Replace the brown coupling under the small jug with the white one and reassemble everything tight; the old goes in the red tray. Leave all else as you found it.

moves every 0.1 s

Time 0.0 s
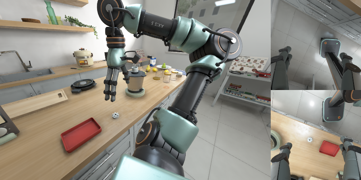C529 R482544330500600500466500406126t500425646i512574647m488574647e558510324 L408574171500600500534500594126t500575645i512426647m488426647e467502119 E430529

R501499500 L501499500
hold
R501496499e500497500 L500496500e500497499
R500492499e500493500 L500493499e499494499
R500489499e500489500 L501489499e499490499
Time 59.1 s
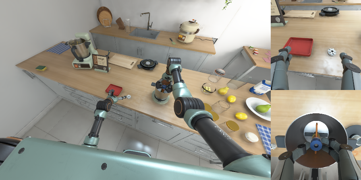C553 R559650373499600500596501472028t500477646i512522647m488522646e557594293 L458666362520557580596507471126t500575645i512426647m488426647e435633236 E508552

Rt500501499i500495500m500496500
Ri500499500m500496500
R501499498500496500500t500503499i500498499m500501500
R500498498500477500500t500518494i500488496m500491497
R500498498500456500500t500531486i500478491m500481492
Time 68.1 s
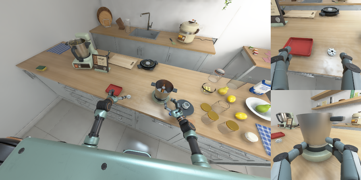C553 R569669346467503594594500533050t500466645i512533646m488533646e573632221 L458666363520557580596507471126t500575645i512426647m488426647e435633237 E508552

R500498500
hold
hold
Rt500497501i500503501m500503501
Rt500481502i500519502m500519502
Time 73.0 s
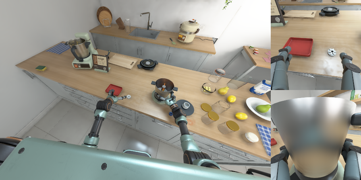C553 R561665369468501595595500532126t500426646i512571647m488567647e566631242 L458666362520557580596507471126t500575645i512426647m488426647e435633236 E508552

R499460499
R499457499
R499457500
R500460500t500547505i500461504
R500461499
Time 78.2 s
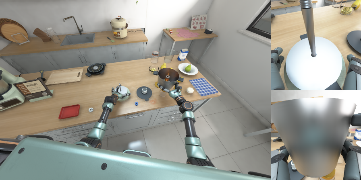C553 R561636370468500595595500532126t500426645i512570647m488567647e568632235 L463680381519557580596507472126t500590636i512410636m488410636e441632256 E508552

Lt500501499
hold
Ri500457504 Lt500492505i500505504m500505504
Lt500487508i500512508m500512508
Lt500488508i500512508m500512508
Lt500489506i500512507m500512507
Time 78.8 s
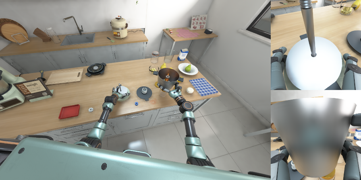C553 R561636370468500595595500532126t500426645i512570647m488567647e568632235 L463680381519557580596507472126t500580642i512419643m488419643e441632256 E508552

Lt500491503i500512504m500512504
Lt500492502i500512502m500499500
Lt500494501i500511501m500497499
Lt500497500i500500501
Lt500501500i500504502m500502501
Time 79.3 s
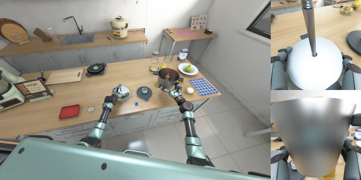C553 R561636370468500595595500532126t500426645i512570647m488567647e568632235 L463680381519557580596507472126t500570646i512429645m488421644e441632256 E508552

Lt500490504i500518504m500516505
Lt500472506i500532504m500529507
Lt500460504i500540503m500535507
Li500539503m500530506
Lt500458503i500544500m500535506
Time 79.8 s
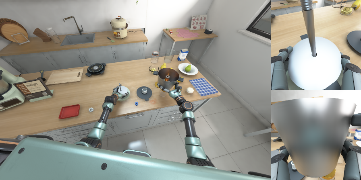C553 R561636370468500595595500532126t500426645i512570647m488567647e568632235 L463680381518557580596508472119t500565647i512431646m488428646e441632256 E508552

Rt500543505i500456504 Lm500536506
hold
hold
L499498499i500534501m500539506
L499493499
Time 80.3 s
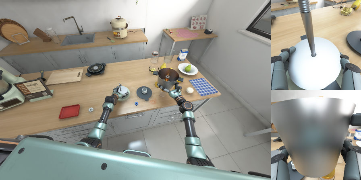C553 R561636370468500595595500532126t500425645i512570647m488567647e568632236 L463679381518557580596509472115t500564648i512438647m488427646e441632256 E508552

L499486499
L499478498
L499467498
L500459498
L500454498
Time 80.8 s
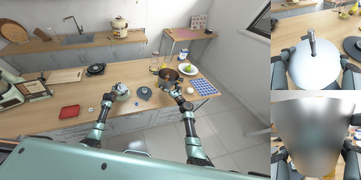C553 R561636370468500595595500532126t500425645i512570647m488567647e568632235 L463670380519558580596507472114t500564648i512438647m488427646e441632254 E508552

L500455499
L499456499
L499456499
L499459498
L500465498
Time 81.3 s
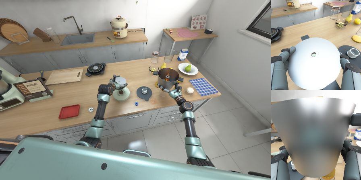C553 R561636370468500595595500532126t500425645i512570647m488567647e568632235 L463645380519558580596507472114t500564648i512438647m488427646e441632257 E508552

L500479498
hold
hold
hold
L499497498
hold
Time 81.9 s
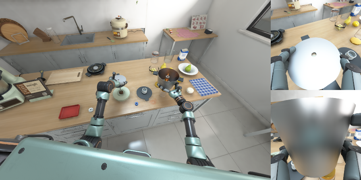C553 R561636370468500595595500532126t500425645i512570647m488567647e568632235 L463640380519558580596507472114t500564648i512438647m488427646e441631258 E508552

L492495496
L479491493
L463491491501500500500
L450495489
L446506487501501500500
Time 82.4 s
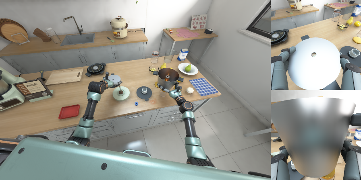C553 R561636370468500595595500532126t500425645i512570647m488567647e567632235 L449638378519557580596507472114t500564648i512438647m488427646e422630256 E508552

L449520488
L458532489501500501500
L465540491
L470543492t500461502i500535501
L470545492501499501500
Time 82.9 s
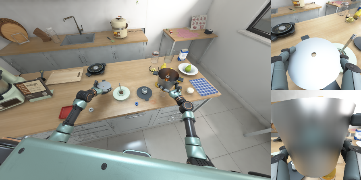C553 R561636370468500595595500532126t500425645i512570647m488567647e568632235 L427657373519556580595508471114t500564648i512438647m488427646e401624248 E508552

L470545491
L469545490501500500500
L473542492501500500500
L481538494
Rt500543505i500455503m500465503 L491528497
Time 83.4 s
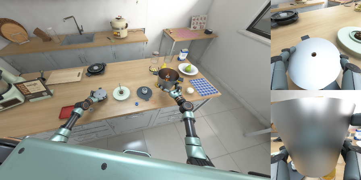C553 R561636370468500595595500532126t500425645i512570647m488567647e568632235 L413681370519555581596509472114t500564648i512439647m488427646e402624247 E508552

L498517498
L501506498
hold
L500499497
hold
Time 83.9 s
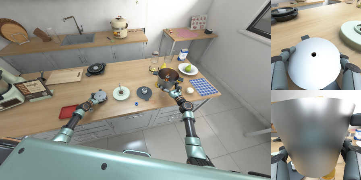C553 R561636370468500595595500532126t500425645i512569647m488566647e568632235 L411686370519555581596509472114t500564648i512439647m488427646e403625248 E508552

hold
L501500499500499500500t500481503i500518502m500520505
L501500499500498500500t500501500i500500499m500500501
Lt500502500i500498500m500499500
Lt500502500i500497500m500498499
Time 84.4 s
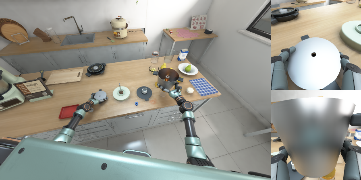C553 R561636370468500595595500532126t500425645i512569647m488566647e568632235 L412687371517555582596510474119t500567647i512438647m488424646e404625248 E508552

Lt500502501i500496501m500498499
L499498497t500508498i500487499m500494497
L498490493499501499500t500512495i500482496m500492495
L497480490500502499500t500513493i500482494m500494496
L497475488t500507497i500493497m500500499
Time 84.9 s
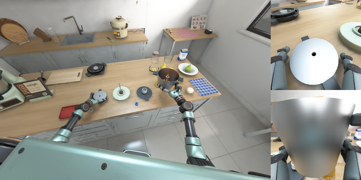C553 R561636370468500595595500532126t500425645i512569647m488566647e568632235 L411683368518555581596509472126t500578644i512421644m488417641e400623245 E508552

L498476488t500502499i500500499m500504502
L499485492500500500500i500503501m500504503
hold
L501498499
hold
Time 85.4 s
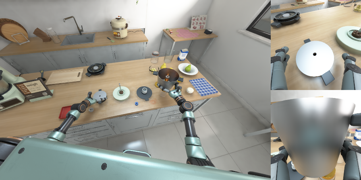C553 R561636370468500595595500532126t500425645i512569647m488566647e568632236 L410677366519555581596509472126t500580643i512421644m488420644e395621242 E508552

hold
hold
hold
L500498497
L501498497
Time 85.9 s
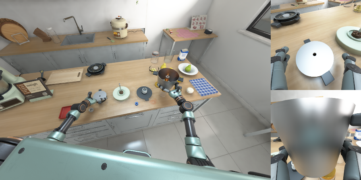C553 R561636370468500595595500532126t500425645i512569647m488566647e568632236 L410677365519555581596509472126t500580643i512421644m488421644e395620242 E508552

hold
hold
hold
L515496502500504502500t500493503i500509503m500510503
L532494505499508503500t500489503i500513503m500513503
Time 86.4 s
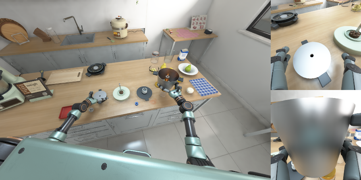C553 R561636370468500595595500532126t500425645i512569647m488566647e568632236 L415676366521556580594511468126t500577644i512424645m488425645e397621242 E508552

L544493508499510503500
L549492510499511503500t500493501i500511501m500512501
L551492511499512504500i500512500m500512500
L550492510499512504500t500495500i500512500m500511500
L549492509499512503500t500491500i500511500m500511500
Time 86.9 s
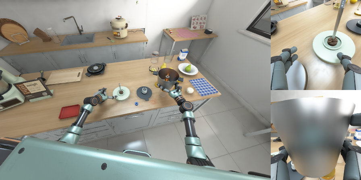C553 R561636370468500595595500532126t500425645i512569647m488566647e568632235 L441673372533559574585516449106t500566646i512443647m488443647e412628249 E508552

L549492509499512503500t500490500i500512500m500511500
L544493508499510503500t500491500i500512500m500511500
L538493507500509503500t500492500i500512500m500511500
L521495504t500492500i500512500m500512500
L507498500t500491500i500512500m500512500
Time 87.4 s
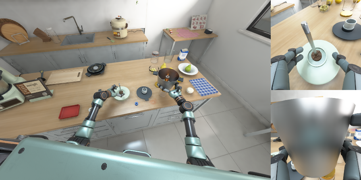C553 R561636370468500595595500532126t500425645i512569647m488566647e567632235 L459670376540561568576519437076t500553646i512460647m488459647e426631257 E508552

Lt500490500i500505500m500505500
Lt500490500i500505500m500505500
Lt500490500m500503500
Lt500491500
Lt500498499i500503499m500503499
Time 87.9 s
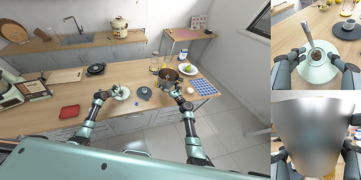C553 R561636370468500595595500532126t500425645i512569647m488566647e568632235 L460671376541561568576519437057t500540646i512466647m488466647e427631257 E508552

Lt500488498i500511498m500512498
Rm500467503 Lt500497500i500502500m500502500
Lt500485497i500509498m500509498
L499498499t500501501i500495501m500495501
L499499499
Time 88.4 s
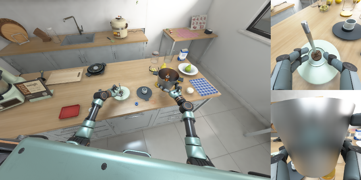C553 R561636370468500595595500532126t500425645i512569647m488566647e568632235 L460670376541561568576519438040t500530645i512472646m488472646e427631257 E508552

L499499499t500506501
hold
hold
Lm500499500
L502502502t500499500i500501500m500501500
L505509507t500491499i500507499m500507499
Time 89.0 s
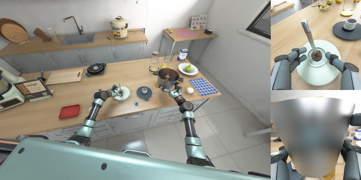C553 R561636370468500595595500532126t500425645i512569647m488566647e568632235 L460672377541561568576519438049t500534645i512468647m488468647e427631258 E508552

L507514510t500497500i500503500m500503500
L505515509t500493499i500506499m500506499
L503515504t500482495i500514497m500514497
L501513501t500495499i500504499m500504499
L500510498t500504501i500497501m500497501
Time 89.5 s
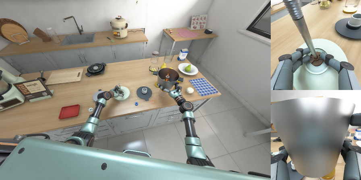C553 R561636370468500595595500532126t500425645i512569647m488566647e568632235 L462679381541561568576519438025t500520643i512479645m488476645e431630262 E508552

L499507497t500511503m500494502
Lt500512503
Lt500508502m500497500
Lt500508502m500497501
Lt500503501i500505500m500499500
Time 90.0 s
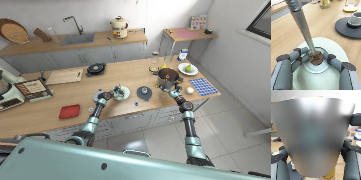C553 R561636370468500595595500532126t500425645i512569647m488566647e568632236 L462680381541561568576519438037t500527645i512472647m488474646e431630263 E508552

Lt500501500
hold
Li500501500
Lt500495499i500503499m500505499
Lt500489498i500507498m500510498
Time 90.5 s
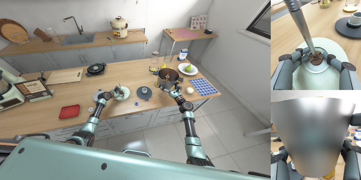C553 R561636370468500595595500532126t500425645i512569647m488566647e568632236 L462680381541561568576519438033t500526644i512477646m488474646e431630263 E508552

Lt500485496i500511497m500513497
hold
L499500498t500487496i500507498m500515497
Lt500487496i500505499m500517496
L498497498
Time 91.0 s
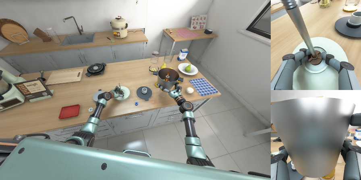C553 R561636370468500595595500532126t500425645i512569647m488566647e567632236 L462680381540561568576519438024t500522644i512488643m488473647e431630263 E508552

L498492498t500487496m500518495
L499485499i500503499m500519495
L499478499
L499471498
Ri500454503m500468503 L498466498
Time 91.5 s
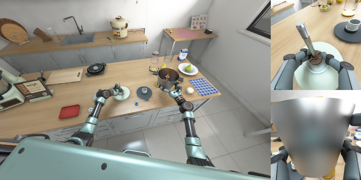C553 R561636370468500595595500532126t500425645i512569647m488566647e568632235 L462671381540561568576519438023t500522644i512490643m488474647e430630261 E508552

L499462498t500488496i500499500m500517495
L499461499t500489497m500516496
L499461498t500487496m500517495
L499461498t500491497i500498500m500514496
L499463499t500489497i500501500m500516496
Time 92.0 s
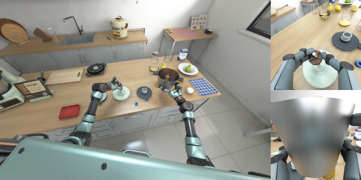C553 R561636370468500595595500532126t500425645i512569647m488566647e568632235 L462651381540561568576519438025t500523645i512488644m488474647e427630262 E508552

L499466499t500488496m500517495
L499474499t500486495i500503499m500518494
L499487498
L500496498t500486495i500503499m500519494
hold
hold
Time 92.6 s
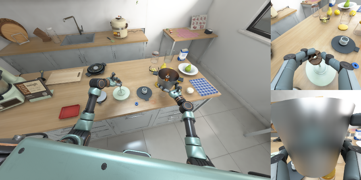C553 R561636370468500595595500532126t500425645i512569647m488566647e568632235 L462643381540561568576519438022t500522645i512492643m488473647e426629265 E508552

hold
hold
L500500498
hold
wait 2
L482504491t500488496i500499500
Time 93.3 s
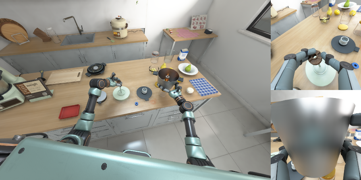C553 R561636370468500595595500532126t500425645i512569647m488566647e568632235 L462643380541561568576519438022t500522645i512492642m488473647e426629265 E508552

L464509484500501501500
L453511480
L451511480500500500500t500490497i500498501m500518495
L451513479t500494499i500495502m500514496
L453513479t500496500i500494503m500513497
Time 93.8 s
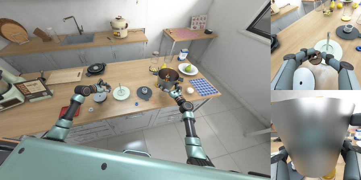C553 R561636370468500595595500532126t500425645i512569647m488566647e568632235 L437650370540562567575519437024t500523645i512489644m488474647e401622254 E508552

L453513479t500495499i500495502
L452512479
L451512479m500511497
L452513479
L453513479
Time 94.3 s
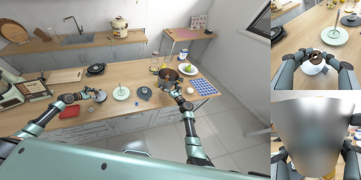C553 R561636370468500595595500532126t500425645i512569647m488566647e568632235 L414657361540562567575519437027t500524646i512485645m488474647e377604245 E508552

L452513479
L453513479
L454512479t500494498
L453512479
L453511479
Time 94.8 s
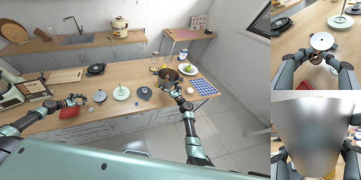C553 R561636370468500595595500532126t500425645i512569647m488566647e568632236 L385666350540562567575519437027t500524646i512485645m488474647e368589242 E508552

L452512479
L454511479t500493498
L454512479
L453512479
L456511480
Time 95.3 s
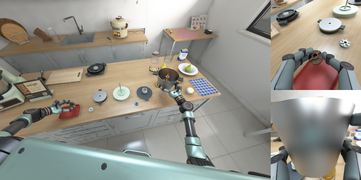C553 R561636370468500595595500532126t500425645i512569647m488566647e568632236 L360673339541562567575519437027t500524646i512485645m488474647e369591242 E508552

L460510482
L476507488
Lt500492498i500501500m500512497
Lt500493498m500511497
hold
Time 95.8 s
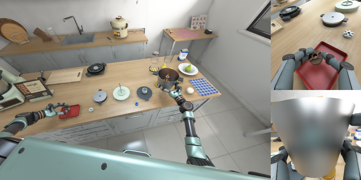C553 R561636370468500595595500532126t500425645i512569647m488566647e568632235 L351676336541562567575519437027t500524646i512486645m488474647e371595246 E508552

Li500499500
L500498498i500499500
L500498498
L500497498
hold
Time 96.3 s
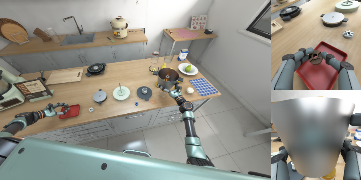C553 R561636370468500595595500532126t500425645i512569647m488566647e568632236 L351675336540562567575519437027t500524646i512485645m488474647e371595246 E508552

hold
hold
L502509497
L503519497501499499500
L503523498
L502521499500500500500
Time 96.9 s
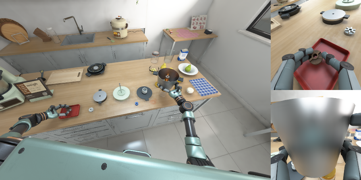C553 R561636370468500595595500532126t500425645i512569647m488566647e568632236 L352681335540561568576519438027t500524646i512485645m488474647e376601250 E508552

L502515499
L502509498
hold
Rt500544506i500453503m500469503
L500500498t500492498i500502499m500513496
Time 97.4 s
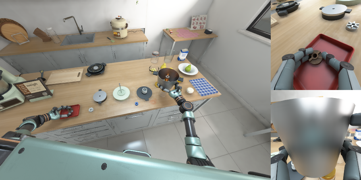C553 R561636370468500595595500532126t500425645i512569647m488566647e568632236 L352687335541561568576519438027t500524645i512485645m488474647e379604256 E508552

Lt500490497i500503499m500514496
Lt500488497i500504499m500516496
Lt500491497m500512496
L501499498500499500500t500497499i500499500m500504499
L501499498500498500500t500502500i500497501m500499500
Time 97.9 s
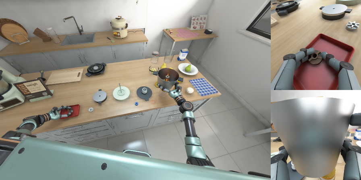C553 R561636370468500595595500532126t500425645i512569647m488566647e568632236 L352687335540561568576519438025t500523645i512488644m488473647e379604256 E508552

Lt500503500i500495501m500499500
Lt500505501i500494501m500498500
Lt500506500i500494500m500497499
L500497499t500511501i500486501m500492500
L500484499500501500500t500512500i500487501m500495499
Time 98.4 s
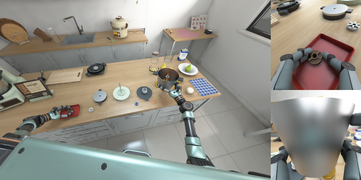C553 R561636370468500595595500532126t500425645i512569647m488566647e568632236 L352687335539562568577519439036t500528645i512480645m488469647e379604254 E508552

L503470499501502500500t500511500i500489501m500499500
L515465497501503500500t500503500i500494501
L528469496500504500500t500498500
L538475496500505500500
L548487496501506500500t500497500i500499500
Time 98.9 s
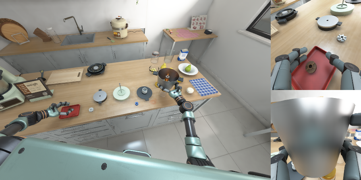C553 R561636370468500595595500532126t500425645i512569647m488566647e568632236 L361673335543562566573519434049t500535645i512469647m488468647e367588241 E508552

L557498496501507499500
L558506496500507499500
L554510496500506500500
L546509496500505500500
L536506496500504500500
